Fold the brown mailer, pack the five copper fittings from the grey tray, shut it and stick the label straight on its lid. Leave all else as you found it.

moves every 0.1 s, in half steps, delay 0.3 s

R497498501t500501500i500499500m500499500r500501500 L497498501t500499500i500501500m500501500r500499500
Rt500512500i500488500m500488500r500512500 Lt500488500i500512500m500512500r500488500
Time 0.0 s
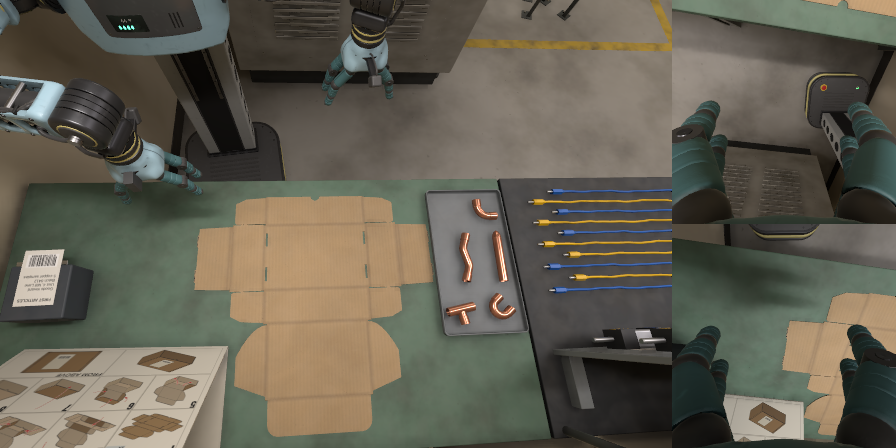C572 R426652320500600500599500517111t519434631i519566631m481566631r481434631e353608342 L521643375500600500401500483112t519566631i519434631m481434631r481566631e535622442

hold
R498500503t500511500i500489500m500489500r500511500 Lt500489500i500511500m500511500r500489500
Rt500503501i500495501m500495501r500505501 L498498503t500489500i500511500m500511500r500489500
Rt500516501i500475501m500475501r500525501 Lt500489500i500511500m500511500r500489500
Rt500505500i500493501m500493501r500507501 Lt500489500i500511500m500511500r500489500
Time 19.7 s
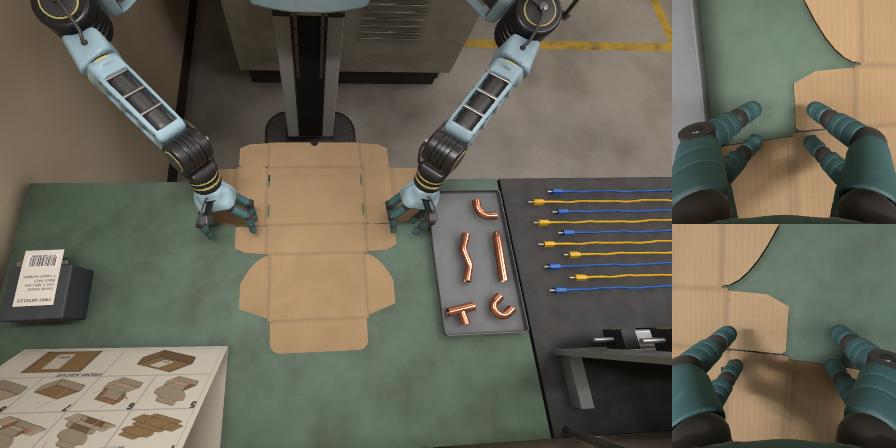C572 R451689312519592465402516489084t519450631i519550631m481550631r481450631e391618387 L555690316485592463401484503040t519528631i519472631m481470632r481528631e603619399

R594506607525502513500 L510486495513512548500
R593512608527502514500 L508494495513512548500
R592512610527502514500 L505496496512512549500
R592512610527502514500 L505498496512510549500
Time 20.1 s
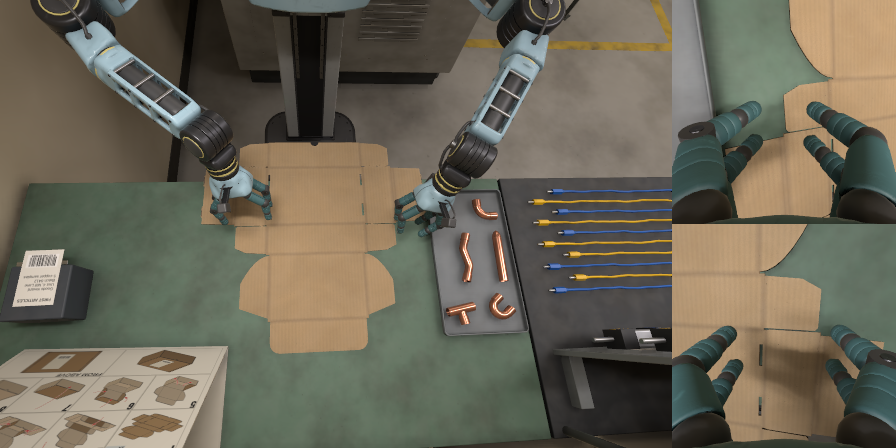C572 R463682321515595473401513491084t519450631i519550631m481550631r481450631e396615383 L556681313467589469406466505040t519528631i519472631m481471632r481528631e604618400

R592516607525502513500 L505498496513510548500
R580536596522502511500 L507498497513510548500
R564554576516500508500 L504500498511508544500
R538552549507500504500 L498510499506504529500
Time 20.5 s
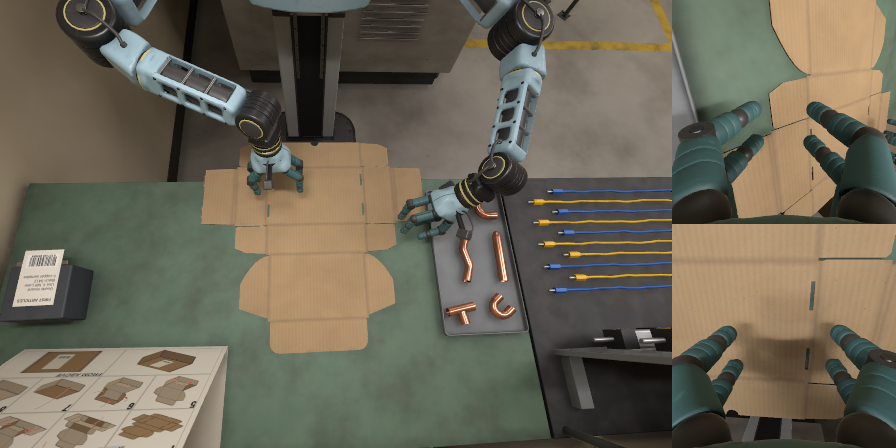C572 R479684341506599488400505494084t519450631i519550631m481550631r481450631e407617377 L557680312439577479421439507040t519528631i519472631m481472632r481528631e601623398

R515534525495500501500 L492520502
R500518512484500500500 L491526504499498502500
R498510508480500497500 L492530505498496496500
R499506506478500498500 L491530504
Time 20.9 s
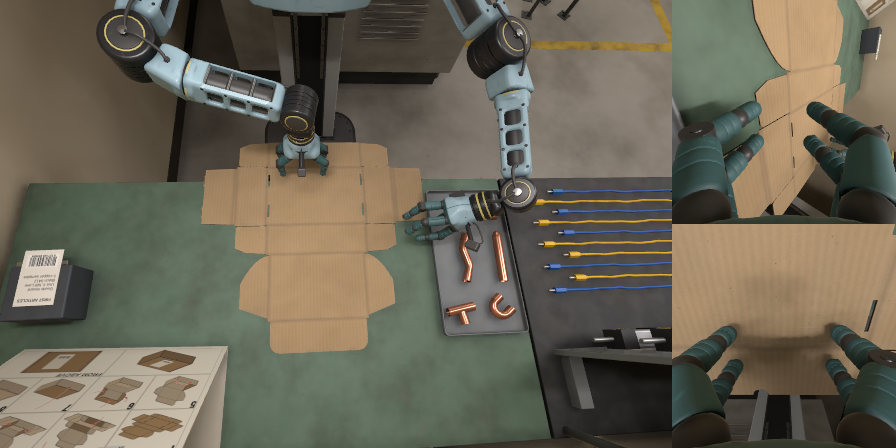C572 R492692355500600498400500495084t519450631i519550631m481550631r481450631e419622374 L558680311420559488440420506040t519528631i519472631m481472632r481528631e590628391

R499506506479500499500 L487528502
R498504503487500499500 L469520500
R497504501494500499500 L449508499502502501500
L433500499503506502500
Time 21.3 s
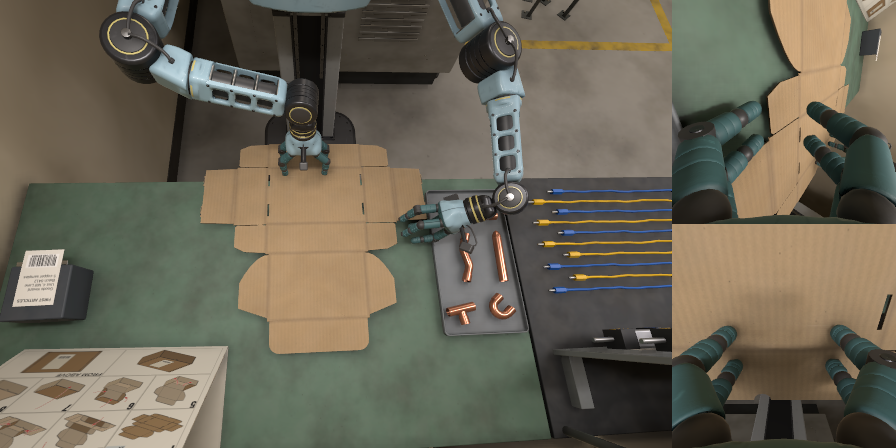C572 R492694356500599488400500495084t519450631i519550631m481550631r481449631e418622374 L556686311420558486441420506040t519528631i519472631m481472632r481528631e588631391

R497498501502500501500 L433498499502506504500
R498492496518500501500m500500501 L453498500
R499482490532500501500 L477498503502502501500
R503468469532500501500
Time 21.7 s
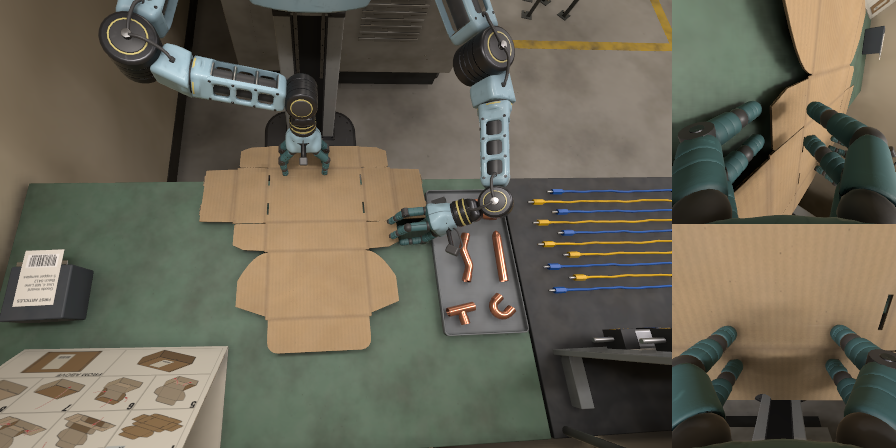C572 R492695356501598482400500495084t519450631i519550631m481550631r481450631e418623374 L549688310419558488441419506040t519528631i519472631m481472632r481528631e585632390

R504462447521500501500
R503482434 Li500501500
R502510436
R500532458
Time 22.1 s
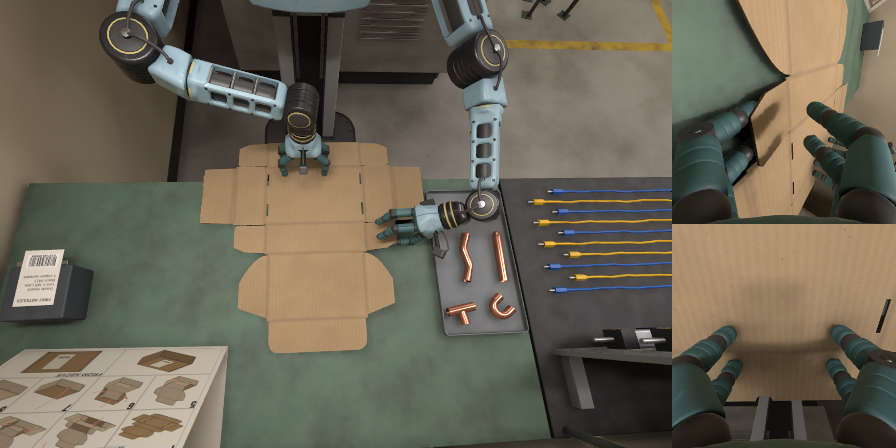C572 R492692354500600496400500495084t519450631i519550631m481551631r481449631e419622374 L543688310419557490442419506041t519528631i519471631m481472632r481528631e582633388

R500538481
R499526497 Li500502499
R497514501
Rm500499500
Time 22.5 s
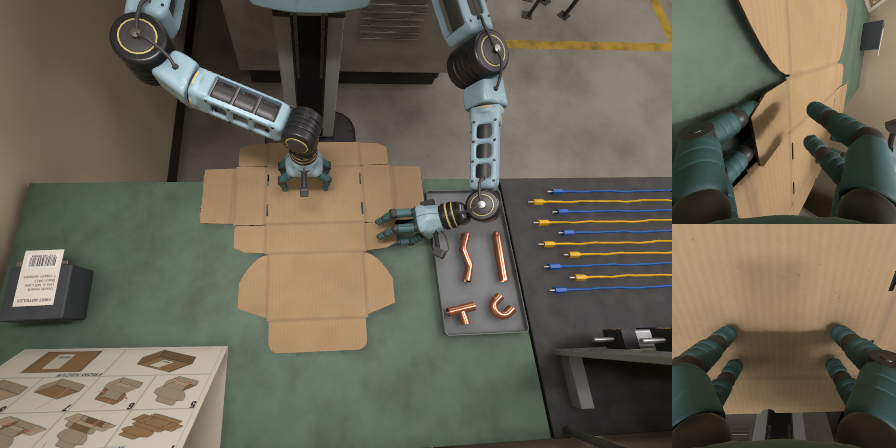C572 R493692343500600501400500495084t519450631i519550631m481551632r481449631e424622373 L543688310419557490442419506041t519528631i519471631m481472632r481528631e582633388

hold
Rt500499500m500499500
Li500503500
hold
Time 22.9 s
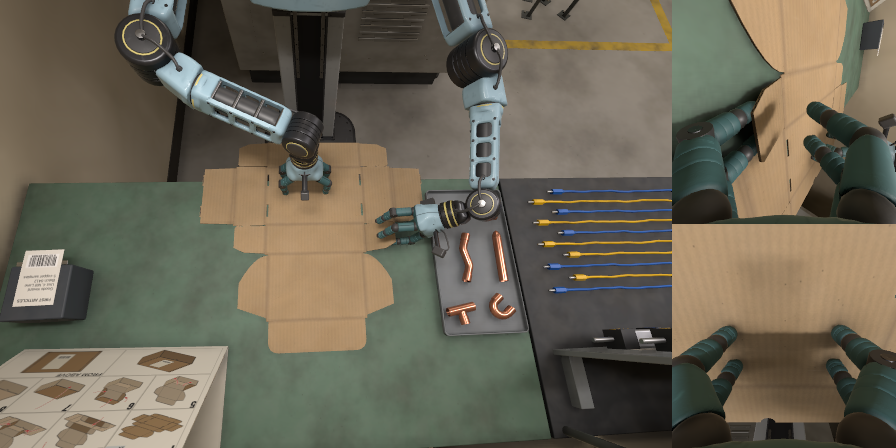C572 R493694342500600500400500495084t518450631i519551631m481551631r481449631e425622373 L543688310419557490442419506041t519528631i519471631m481472632r481528631e582633388

L498498499
L498500496
hold
Rm500498500
hold
L497498501
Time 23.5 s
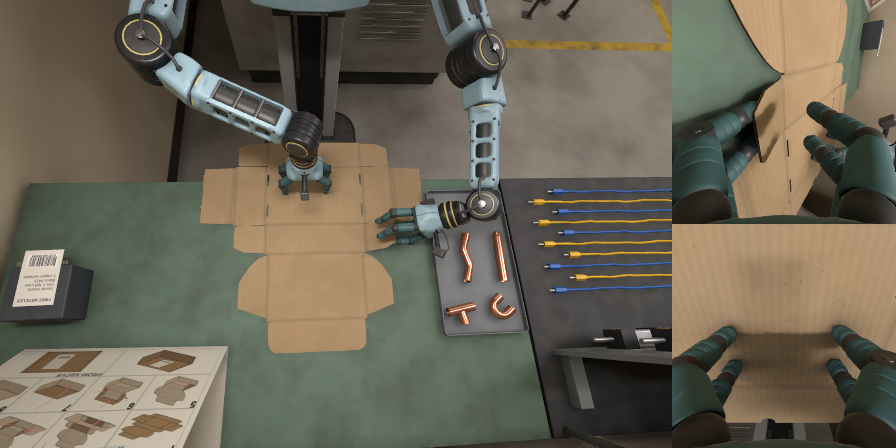C572 R493694342500600500400500495084t518450631i519551631m481551631r481449631e425622373 L543688310419557490442419506040t519528631i519472631m481472632r481528631e581633388

Rt500498500
L493492500501500494500
Rm500498501 L476474497507500476500
L454454495515498464500
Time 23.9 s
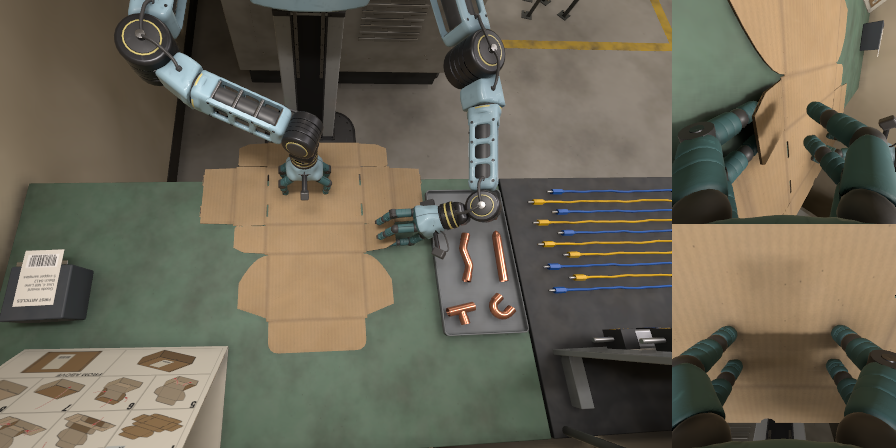C572 R493694342500600500400500495084t518450631i519551631m481551631r481449631e425622373 L543688310419557490442419506040t519528631i519472631m481472632r481528631e580632387

L427440493517498468500
L408446493514500481500
L392474493510500492500
Ri500499501 L389508493
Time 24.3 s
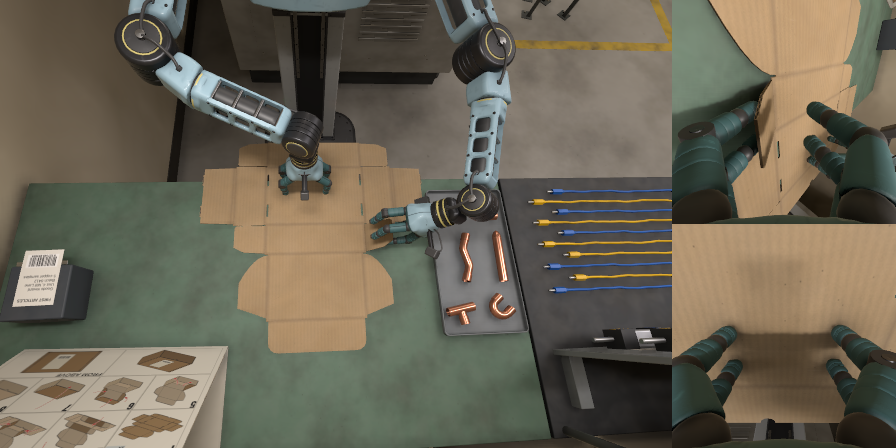C572 R493694342500600500400500495085t518450631i519551631m481551631r481449631e425622373 L538683309428569494431428501040t519528631i519472631m481472632r481528631e583629387

L403544497m500501499
L426562499
Rm500498501 L456550499
L488514500i500499500
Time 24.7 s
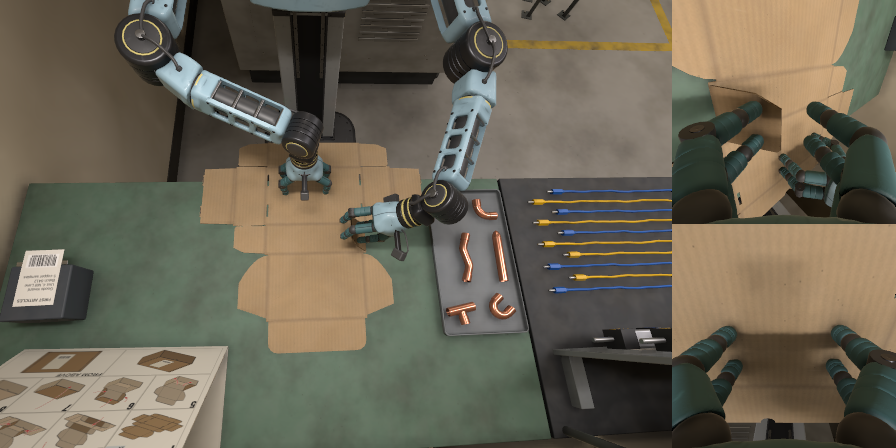C572 R493694342500600500400500495085t518449631i519550631m481551631r481449631e425622373 L520680308432573498427432497039t519528631i519473631m481472632r481528631e577625383

L526452499i500499500
Rt501499500 L559410508i500498500m500499501
L581404528
Ri500500501m500498500 L589428557
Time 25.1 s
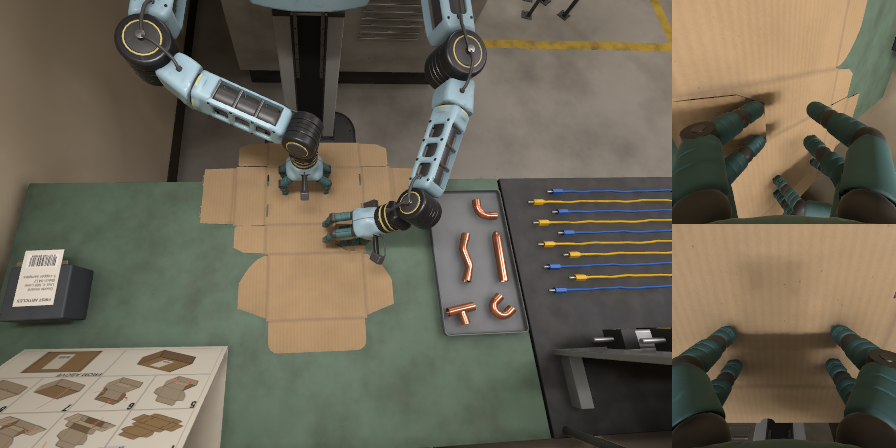C572 R493694342500600500400500495084t518449631i519550631m481550631r481449631e425622373 L513686308432573498427432497038t519528631i519474631m481473630r481528631e568628381

L581472594
Ri500501500r500501501 L568506623e623492594
L557526640
Rr500501501 L554532645
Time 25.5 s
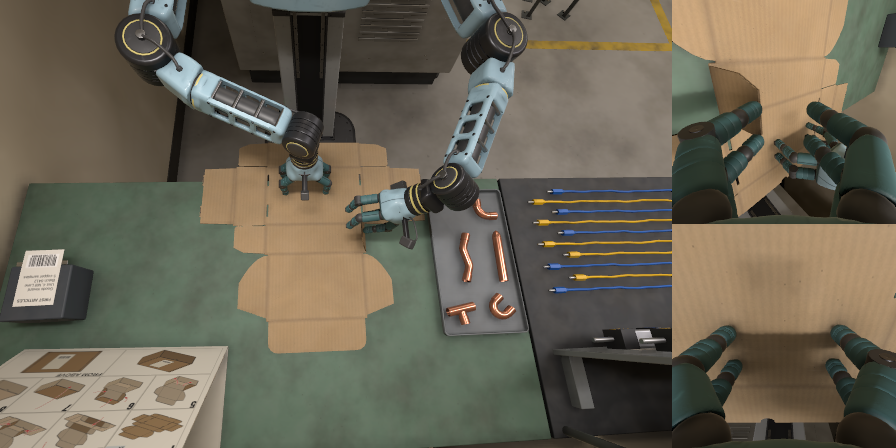C572 R493694342500600500400500495085t519449631i519550631m481551631r481449631e425622373 L527672314432573496427432497039t519528631i519472631m481472631r481528631e586623386

Rt500500501 L554534645
Ri500499500 L554534645
Rt499500500 L553536644
Rt499501500i500496500m500495500r500504500 L548548632
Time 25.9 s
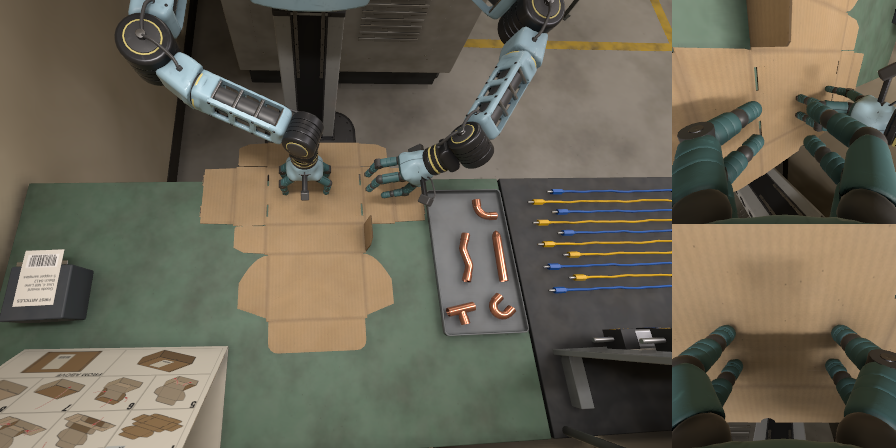C572 R493694342500600500400500495086t519448631i519551631m481550631r481450631e425622373 L538676338432573496427432497040t519528631i519472631m481472631r481528631e607621405

Rt499508501i500487501m500487501r500513501 L534582598
Rt500514500i500478500m500478500r500522500 L509600559
Rm500479500 L466574526
Rt500508500i500488500m500488500r500513500 L436524505
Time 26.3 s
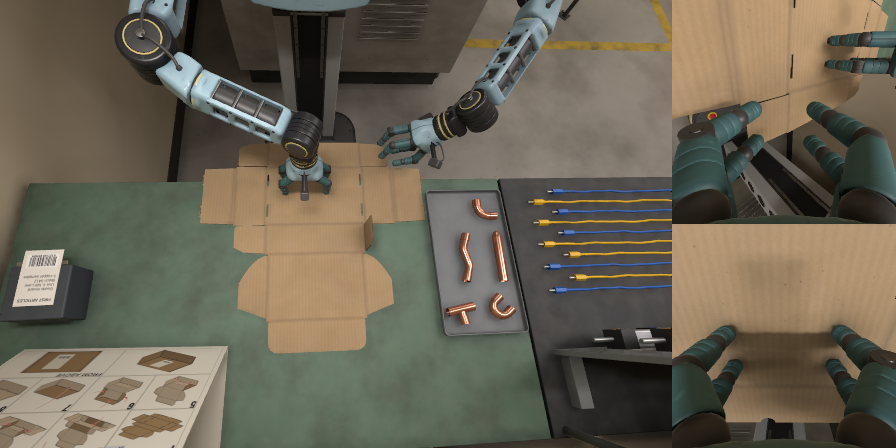C572 R493694342500600500400500495086t519448631i519551631m481550631r481449631e425622373 L547683363432573496427432497040t519528631i519472631m481472631r481528631e618617426

Rt500499500i500498500m500499500r500503500 L442476500
Rt500495500i500504501m500505501r500498500 L461446499
Rt500494500i500506501m500508501r500496500 L468428499
Rt500494500i500508501m500509501r500495500 L454426498e502480489
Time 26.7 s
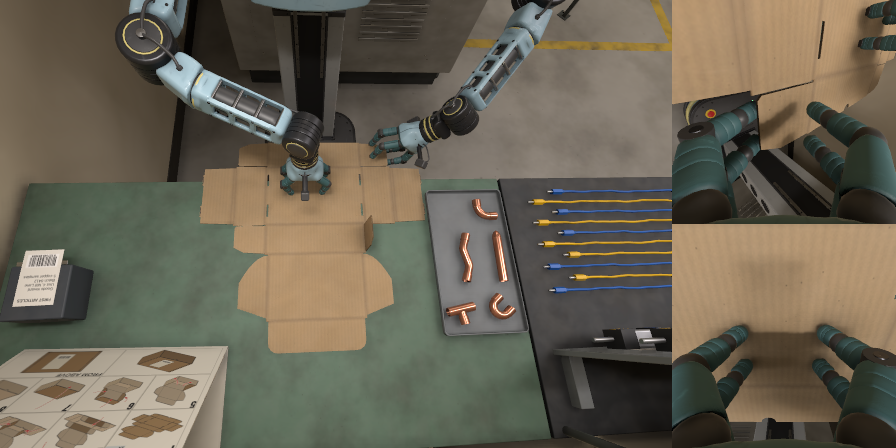C572 R493694342500600500400500495062t519460631i519538631m481537631r481460632e425622373 L541694368432573497427432497040t519528631i519472631m481472631r481528631e618621426

Rt500496500i500508500m500510500r500493500 L429434497m500500499
Rt500497500i500508500 L409454496i500501500m500501499
Ri500509500m500509500r500492500 L395484495
Rt500498500m500506500r500492500 L397516496
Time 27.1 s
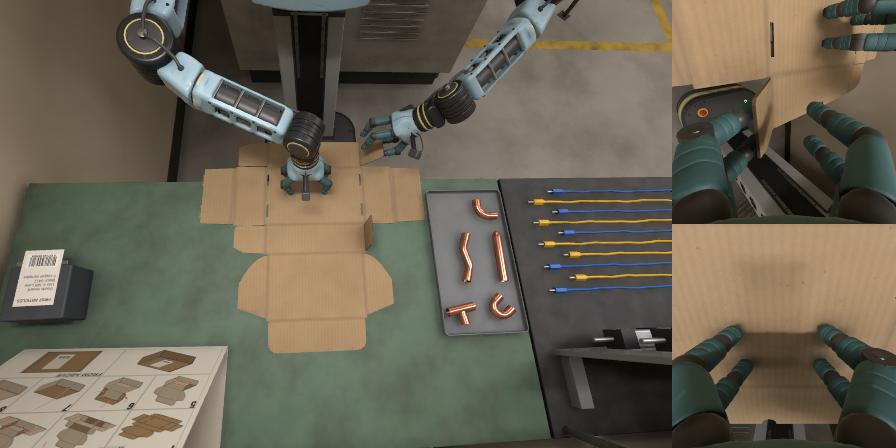C572 R494694342500600500400500495069t519454631i519539632m481538631r481460631e425622373 L534682367432573497427432497041t519528631i519471631m481471632r481528631e618618425

Rm500504500 L412548495
Ri500510500 L433560499
L461546499i500501500
Rr500492500 L490514501
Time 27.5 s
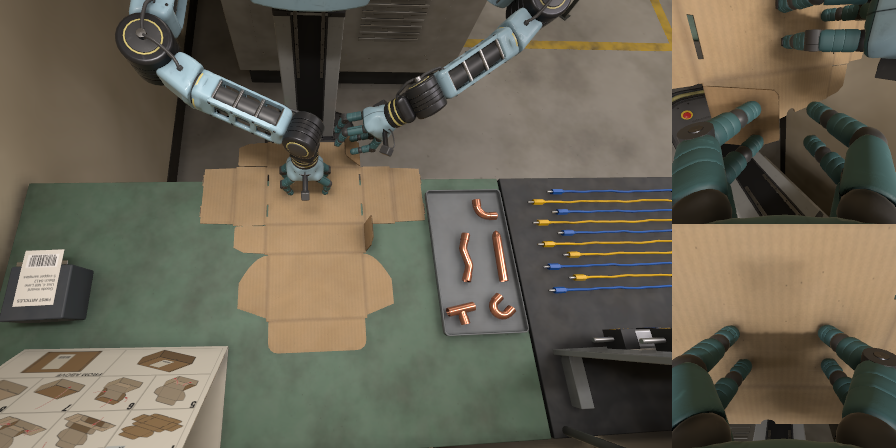C572 R493694342500600500400500495071t519452632i519539631m481546631r481459631e425622373 L517681367432573498427432497040t519528631i519471631m481472631r481528631e613621415

Rm500501500 L521460501
L546418502498500499500
L568400504
L571410503
